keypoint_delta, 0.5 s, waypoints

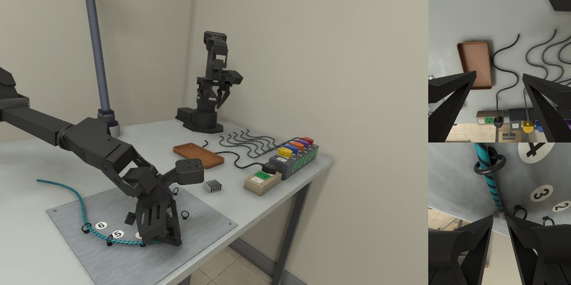R -24 350 391, 53 84 14, -20 -3 98, 19. L 18 191 917, 0 100 -2, 74 1 67, 66. Camera 368, 5 34 94, 99 -13 0

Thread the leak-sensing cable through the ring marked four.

R488476497496504492493504507 L500500500
